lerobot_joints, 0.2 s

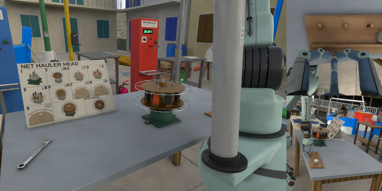R joints 60 32 131 64 16 6, 194 -324 27, 17 -2 -99, -60 -80 -9, 13, tips 0 -16 132, 12 8 132, -11 7 131. Torso joints 275. Base. Camera -271 539 403, 78 -54 -31, -56 -83 2
{"j1.pos": 60.2, "j2.pos": 31.8, "j3.pos": 130.9, "j4.pos": 63.6, "j5.pos": 16.4, "j6.pos": 5.6, "grip.pos": 9, "thumb_x.pos": 0.0, "thumb_y.pos": -15.6, "thumb_z.pos": 132.3, "index_x.pos": 12.4, "index_y.pos": 8.0, "index_z.pos": 131.6, "middle_x.pos": -11.1, "middle_y.pos": 6.6, "middle_z.pos": 131.0, "t1.pos": 275.0, "forward.pos": 0.0, "left.pos": 0.0, "turn_left.pos": 0.0}

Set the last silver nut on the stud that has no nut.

{"j1.pos": 60.5, "j2.pos": 29.6, "j3.pos": 131.1, "j4.pos": 57.2, "j5.pos": 17.8, "j6.pos": 10.1, "grip.pos": 7, "thumb_x.pos": 0.0, "thumb_y.pos": -14.7, "thumb_z.pos": 130.6, "index_x.pos": 11.1, "index_y.pos": 6.0, "index_z.pos": 130.3, "middle_x.pos": -10.9, "middle_y.pos": 6.6, "middle_z.pos": 131.0, "t1.pos": 275.0, "forward.pos": 0.0, "left.pos": 0.0, "turn_left.pos": 0.0}
